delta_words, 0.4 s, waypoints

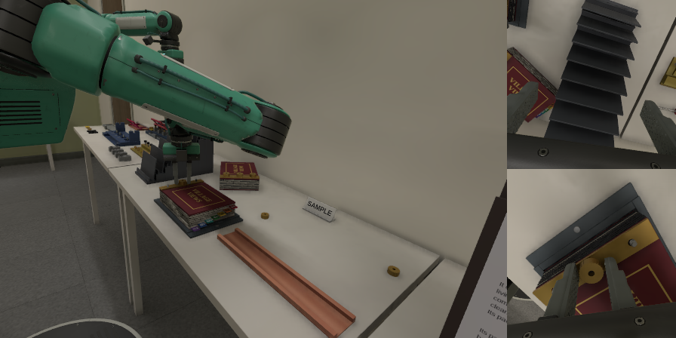R -215 323 830, 1 100 0, 97 -1 24, 29. L -311 32 1065, 0 100 0, -71 0 71, 110. Base. Camera 395, 2 31 95, 100 -6 0

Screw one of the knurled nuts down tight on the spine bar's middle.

R right 0 ccw 48 L right 0 tipaway 0 B500500500
